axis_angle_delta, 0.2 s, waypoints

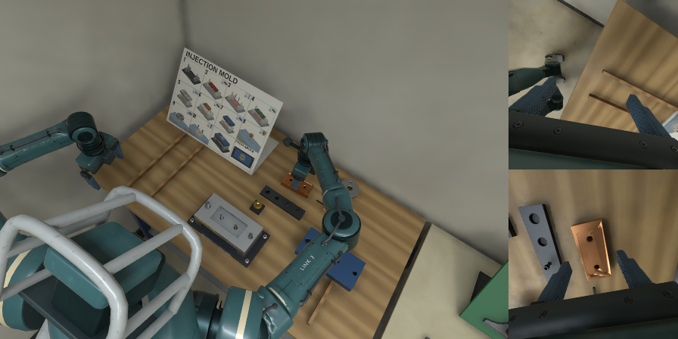R 594 -308 64, 0 1 -100, 96 -29 0, 71. L 406 280 164, 0 0 -100, 99 -16 0, 110. Base. Camera -19 -206 1042, 53 5 -85, 21 -97 7

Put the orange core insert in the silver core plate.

right position: 0.0 0.0 -1.9; rotation: -0.70 0.06 -0.71 0.7
left position: 0.0 0.0 0.0
base: 0.0 0.0 0.0
